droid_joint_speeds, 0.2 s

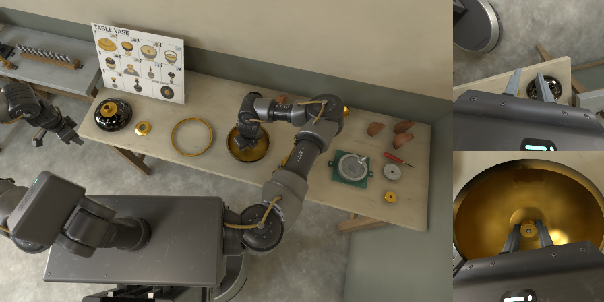R joints 84 36 -110 112 -70 -13 132, 444 -246 39, 0 0 -100, 54 -84 0, 32. L joints 115 62 -121 122 -76 5 102, 417 415 182, 0 0 -100, 71 71 0, 31. Torso joints 745. Base. Camera 22 -217 1098, 35 5 -93, 2 -100 -5

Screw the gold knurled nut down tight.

[-0.01, 0.00, 0.02, 0.00, -0.03, -0.01, 0.22, 1.00, 0.00, -0.01, 0.00, 0.00, 0.00, 0.00, 0.01, 0.72, 0.001, 0.000, 0.000, 0.00]
